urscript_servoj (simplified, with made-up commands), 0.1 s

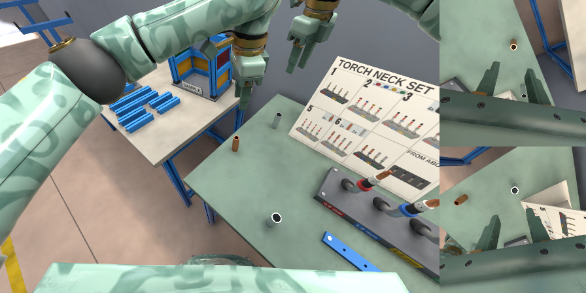R joints 116 20 -103 49 -113 117 132, 640 -216 267, 0 0 -100, 59 -81 0, 43. L joints 101 -2 -74 69 135 -134 -140, 514 -46 241, 1 1 -100, 99 17 1, 43. Torso joints 282. Base. Camera 162 1 507, 59 1 -81, 2 -100 0
right: servoj([2.0314, 0.3565, -1.7896, 0.8548, -1.9730, 2.0375, 2.3075])
right: rq_move(155)
left: servoj([1.7634, -0.0266, -1.2903, 1.2096, 2.3482, -2.3354, -2.4518])
left: rq_move(155)
set_torso([0.282])
set_base([0.000, 0.000, 0.0000])

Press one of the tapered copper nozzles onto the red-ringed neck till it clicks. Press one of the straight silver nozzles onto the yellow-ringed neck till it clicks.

right: servoj([1.9871, 0.3752, -1.7742, 0.8895, -1.9779, 1.9872, 2.3515])
left: servoj([1.6964, -0.0237, -1.2878, 1.2289, 2.2667, -2.3046, -2.4723])
set_base([0.000, 0.000, 0.0003])
